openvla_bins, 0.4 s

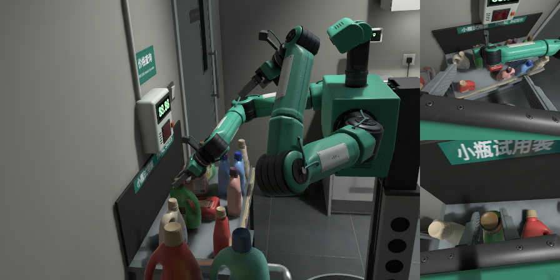R -123 155 1429, -69 65 31, 6 -37 93, 33. L 132 -155 1158, -54 48 69, 61 -34 72, 110. Base. Camera 1716, -7 -92 -38

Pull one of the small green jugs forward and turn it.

158 105 107 122 51 98 0 128 128 128 128 128 128 255 128 128 128
